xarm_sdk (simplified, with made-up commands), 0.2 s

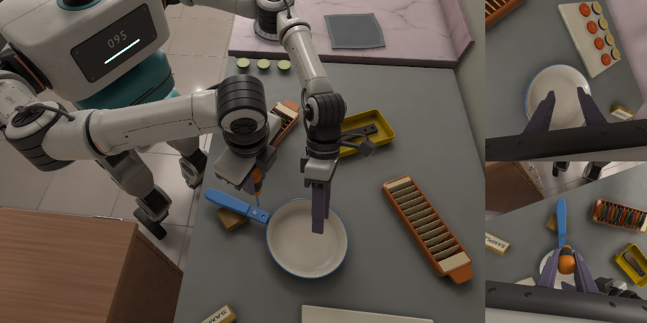R 568 -28 227, -1 9 -100, -11 99 9, 28. L 708 38 107, 40 -40 -83, 21 -84 51, 48. Base. Camera 758 -242 798, -36 35 -86, 75 66 -4
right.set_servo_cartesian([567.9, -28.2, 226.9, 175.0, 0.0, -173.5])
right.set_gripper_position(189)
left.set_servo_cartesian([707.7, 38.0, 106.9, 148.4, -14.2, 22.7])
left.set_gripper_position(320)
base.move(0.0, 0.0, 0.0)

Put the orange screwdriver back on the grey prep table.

right.set_servo_cartesian([565.1, -29.8, 225.7, 166.5, 0.6, -175.1])
right.set_gripper_position(0)
left.set_servo_cartesian([691.9, 38.1, 128.1, 148.3, -8.5, 28.3])
base.move(-0.2, -0.1, 0.0)
